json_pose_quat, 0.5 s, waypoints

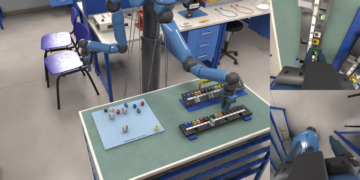R 271 -399 -7, 0 0 -100, -42 -91 0, 94. L 263 761 86, 0 0 -100, -56 -83 -1, 20. Base. Camera 1506 953 1148, -64 -45 -62, -56 83 -3
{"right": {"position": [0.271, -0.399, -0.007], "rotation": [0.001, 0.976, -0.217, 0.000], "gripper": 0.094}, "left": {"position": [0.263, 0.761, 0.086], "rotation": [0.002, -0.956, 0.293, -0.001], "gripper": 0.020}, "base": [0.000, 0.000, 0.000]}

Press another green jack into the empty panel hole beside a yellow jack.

{"right": {"position": [0.271, -0.400, -0.007]}, "left": {"position": [0.261, 0.765, 0.072], "rotation": [0.003, -0.955, 0.296, -0.002], "gripper": 0.000}}
